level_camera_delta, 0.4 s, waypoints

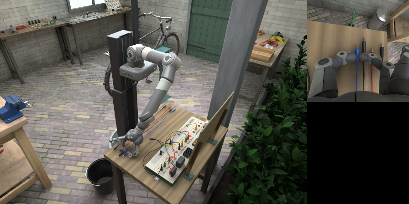R -171 1030 847, -49 81 -32, -76 -21 62, 5, tips 0 -17 157, 30 123 158, 0 12 160, -30 123 159. Base. Camera 1039, 0 59 81, 100 -1 0

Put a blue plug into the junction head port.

R499497502501500500495t500509496i500488509m500485491r500488509 B500500500
